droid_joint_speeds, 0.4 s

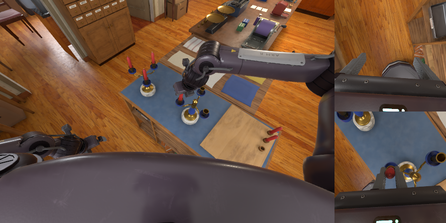R joints 93 30 -100 106 -66 -19 -40, 511 -36 1044, 37 16 -92, 40 -92 0, 19. L joints 44 108 -99 138 -25 -40 -46, 233 394 923, 25 18 -95, 57 -82 0, 110. Torso joints 844. Base. Camera 120 7 1537, 48 4 -88, 8 -100 0

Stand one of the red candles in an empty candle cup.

[-0.05, 0.00, -0.03, -0.01, 0.06, -0.07, -0.03, 0.86, 0.00, 0.00, 0.00, 0.00, 0.00, 0.00, 0.00, 0.00, 0.000, 0.000, 0.000, 0.000]
